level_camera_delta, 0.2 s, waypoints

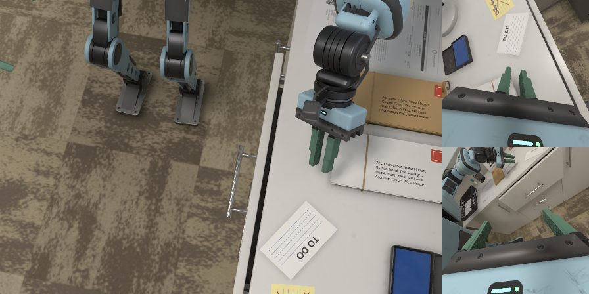R -331 720 480, 83 54 -9, -36 40 -84, 110. L 178 882 311, -6 77 -63, -67 44 60, 19. Camera 945, 0 93 36, 100 0 0

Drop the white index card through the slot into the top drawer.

R500500500 L499500494500500499500
